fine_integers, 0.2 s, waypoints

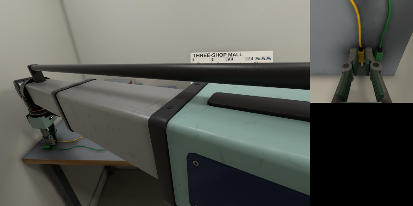R 780 -469 16, 8 1 -100, -6 100 0, 11. Base. Camera 333 -55 421, 6 -87 -49, -100 -5 -3
78031,-46876,1635,-940,30576,44,1081,0,0,0

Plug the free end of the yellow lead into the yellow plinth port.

77550,-47346,3435,-673,30583,32,0,0,0,-4
